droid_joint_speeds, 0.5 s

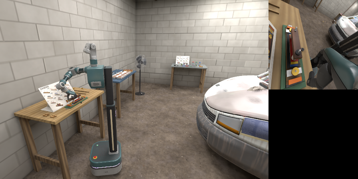R joints 83 28 -106 108 106 -97 -126, 349 -75 93, 2 -3 -100, -89 -45 -1, 18, tips 17 24 107, 17 70 108, 6 44 74, -10 40 66, -22 39 60. Torso joints 785. Base. Camera -189 1565 768, -11 -94 -33, -99 12 0

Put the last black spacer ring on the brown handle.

[0.02, 0.20, -0.29, 0.46, -0.44, -0.04, -0.37, 0.82, 0.000, 0.000, 0.000, 0.000, 0.000, 0.000, 0.000, 0.000, 0.000, 0.000, 0.000, 0.000, 0.000, 0.000, 0.000, 0.000, 0.000, 0.000, 0.000]
